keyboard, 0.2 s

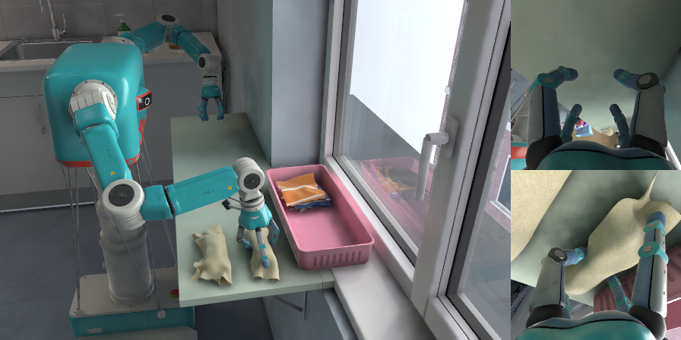R 5 743 985, 13 99 2, 97 -13 18, 38, tips 0 -24 123, 85 0 117, 0 27 124, -84 0 118. L -175 679 1730, 4 94 -35, 77 19 61, 69, tips 0 41 123, 42 0 123, 0 -41 123, -41 0 123. Base. Camera 768, 0 47 88, 100 1 0

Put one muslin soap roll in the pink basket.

R> d1 r7 x15
